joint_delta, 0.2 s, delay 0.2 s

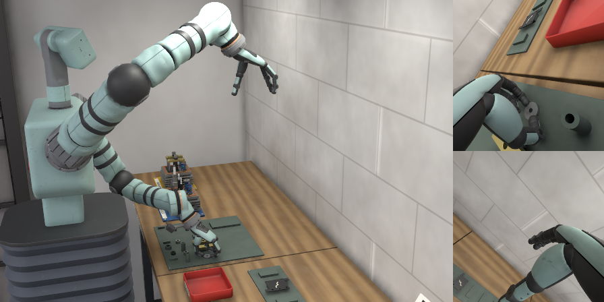R joints 130 79 -96 89 -106 95 -172, 484 -285 1464, 0 0 -100, 100 0 0, 81, tips 13 -10 103, 18 89 104, 3 90 105. L joints 24 9 -53 90 25 -75 55, 393 -48 883, 0 0 -100, -88 48 0, 9, tips 14 -23 90, 15 -54 91, 5 -36 57. Torso joints 405. Base. Camera 85 -1640 1756, 22 93 -30, 97 -24 -3

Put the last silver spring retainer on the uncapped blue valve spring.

R500500500501500500500500 L500499507516510478501491t501494498i501507498m500500497 B500500500
